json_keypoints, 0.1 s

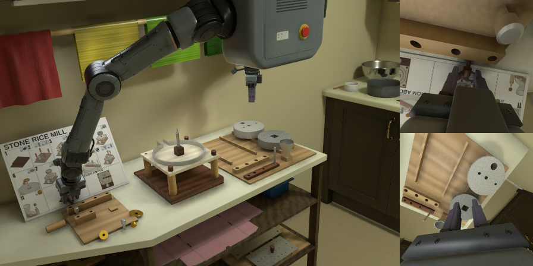R 385 -266 242, 0 1 -100, 67 -75 -1, 28. L 435 633 38, 54 2 -84, -3 100 0, 38. Base. Camera -901 904 776, 77 -51 -37, -58 -82 -6
{"right": {"points": [385.1, -267.3, 361.7, 369.4, -248.5, 241.8, 401.2, -284.1, 241.6]}, "left": {"points": [370.9, 630.5, 139.2, 434.4, 661.7, 38.0, 436.0, 603.3, 37.9]}, "base": [0.0, 0.0, 0.000]}

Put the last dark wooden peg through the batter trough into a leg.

{"right": {"points": [385.1, -267.5, 361.7, 369.4, -248.6, 241.8, 401.2, -284.2, 241.6]}, "left": {"points": [370.9, 630.3, 139.3, 434.8, 642.7, 38.0, 435.4, 622.3, 37.9]}, "base": [0.0, -0.1, 0.000]}
